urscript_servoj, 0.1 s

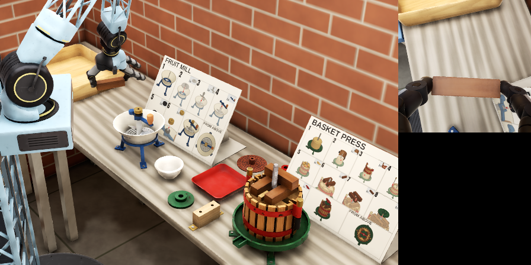R joints -14 36 43 138 21 -4 14, 303 467 215, -8 47 -88, 98 21 2, 104, tips 0 -62 176, 30 126 155, 0 66 180, -30 126 156. Torso joints 593. Base. Camera 278 -1556 1218, 16 83 -53, 98 -18 0
servoj([-0.2460, 0.6282, 0.7487, 2.4026, 0.3594, -0.0753, 0.2471])
rq_move(80)
set_thumb([0.000, -0.062, 0.176])
set_index([0.030, 0.126, 0.155])
set_middle([0.000, 0.066, 0.180])
set_ring([-0.030, 0.126, 0.156])
set_torso([0.593])
set_base([0.000, 0.000, 0.0000])

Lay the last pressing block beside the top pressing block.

servoj([-0.0990, 0.5663, 0.7903, 2.4278, 0.3526, -0.0191, 0.2507])
rq_move(105)
set_thumb([0.000, -0.047, 0.176])
set_middle([0.000, 0.047, 0.181])
set_ring([-0.030, 0.127, 0.154])
set_base([0.000, 0.000, 0.0002])
